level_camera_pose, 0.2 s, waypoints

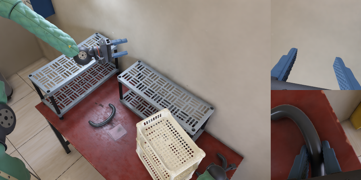R 452 1215 392, 40 86 30, 58 2 -82, 23. L -50 723 846, 95 1 32, -1 100 -1, 66. Camera 1234, 0 78 62, 100 0 0
R613804348540586530558502418023 L487681462595501532499600499066

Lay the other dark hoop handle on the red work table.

R613804348541587529558500418041 L487680462595500531500600500066
